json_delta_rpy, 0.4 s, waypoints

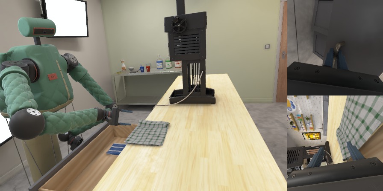R 660 -25 1045, 88 39 -28, -14 -35 -93, 70. L 306 -42 787, 82 -3 -58, 58 -2 82, 12. Camera 1092 -1110 1499, -28 93 -26, 96 26 -10

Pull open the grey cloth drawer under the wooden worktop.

{"right": {"position": {"x": -53.4, "y": -86.4, "z": -29.4}, "rotation": {"roll": 7.1, "pitch": 13.7, "yaw": -23.7}}, "left": {"position": {"x": -0.2, "y": -2.0, "z": 1.1}, "rotation": {"roll": -0.1, "pitch": -0.1, "yaw": -0.2}, "grip": 0.00}}
